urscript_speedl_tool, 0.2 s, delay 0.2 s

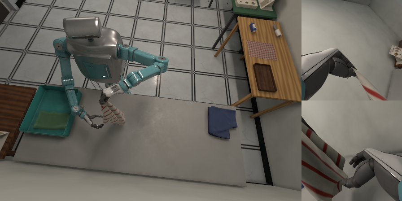R -334 1165 294, 94 30 16, 17 0 -99, 53, tips 15 13 124, 21 81 125, 4 80 125. L -230 762 306, -57 73 -37, 56 68 48, 0, tips 10 -41 125, 18 -47 124, 4 -51 126. Base. Camera 2195, 6 92 38, 100 -6 0

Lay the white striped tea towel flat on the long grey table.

speedl(in_tool([-0.001, -0.003, 0.050, 0.00, 0.00, 0.00]), a=5) # right
rq_move(114) # right
set_thumb([0.000, 0.000, 0.000]) # right
set_index([0.000, 0.000, 0.000]) # right
set_middle([0.000, 0.000, 0.000]) # right
speedl(in_tool([0.000, 0.000, 0.000, 0.00, 0.00, 0.00]), a=5) # left
rq_move(255) # left
set_thumb([0.000, 0.000, 0.000]) # left
set_index([0.000, 0.000, 0.000]) # left
set_middle([0.000, 0.000, 0.000]) # left
set_base([0.000, 0.000, 0.00])
